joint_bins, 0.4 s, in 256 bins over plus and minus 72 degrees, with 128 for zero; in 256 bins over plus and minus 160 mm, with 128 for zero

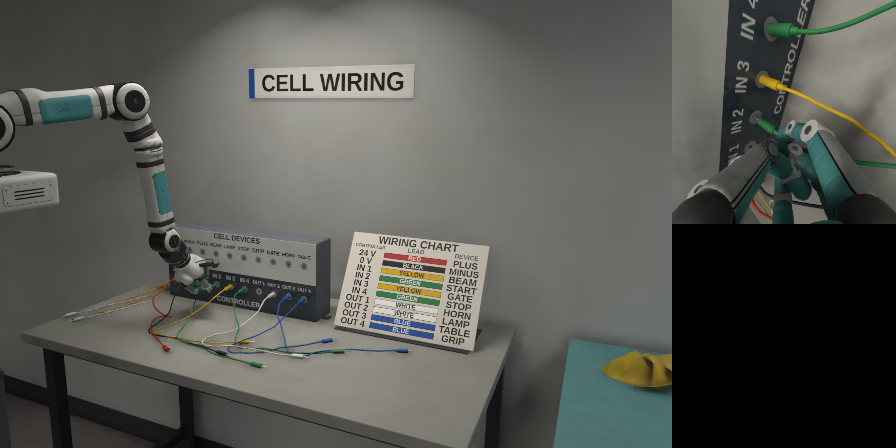R joints 16 74 98 -14 -32 -141, 650 -135 73, 64 -5 -77, -57 63 -52, 16, tips 0 28 98, 4 -4 142, -7 -11 122, -6 4 142, -26 -8 109. Torso joints 953. Base. Camera -724 -1243 643, 89 42 -20, 43 -90 1

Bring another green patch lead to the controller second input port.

127 128 125 128 131 129 25 128 128 128 128 128 128 128 128 128 128 128 128 128 128 128 128 128 128 128
